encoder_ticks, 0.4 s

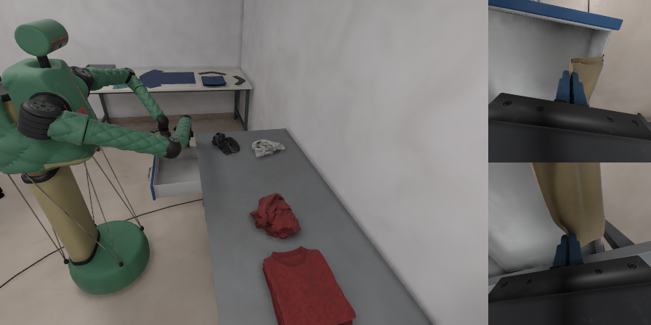R joints 63 -8 -94 72 64 -82 87, 641 366 798, 0 1 -100, 6 100 1, 2. L joints 54 73 -93 127 56 -68 58, 481 369 797, 0 0 -100, 6 100 0, 3. Torso joints 783. Base. Camera 655 -1284 1814, 21 78 -58, 97 -22 5
2768,1952,981,2873,2776,1116,3038,2,2659,2877,993,3498,2687,1273,2708,3,783,0,0,2048

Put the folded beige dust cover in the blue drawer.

2758,2012,968,2928,2766,1130,3042,4,2638,2810,991,3491,2649,1252,2769,3,784,0,0,2048
